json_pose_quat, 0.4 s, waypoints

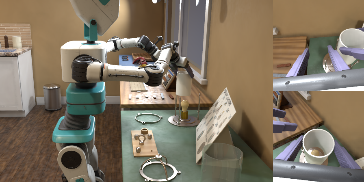R 605 178 305, 52 56 -65, 73 -68 0, 90. L 563 292 322, 77 6 -64, 8 -100 0, 59. Base. Camera 182 -1510 682, 8 96 -27, 100 -8 1
{"right": {"position": [0.605, 0.178, 0.305], "rotation": [0.169, -0.832, -0.364, -0.383], "gripper": 0.090}, "left": {"position": [0.563, 0.292, 0.322], "rotation": [0.017, -0.905, -0.034, -0.423], "gripper": 0.059}, "base": [0.000, 0.000, 0.000]}

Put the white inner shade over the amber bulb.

{"right": {"position": [0.623, 0.197, 0.188], "rotation": [0.167, -0.832, -0.360, -0.387], "gripper": 0.083}, "left": {"position": [0.562, 0.292, 0.322], "rotation": [0.016, -0.905, -0.033, -0.424]}}
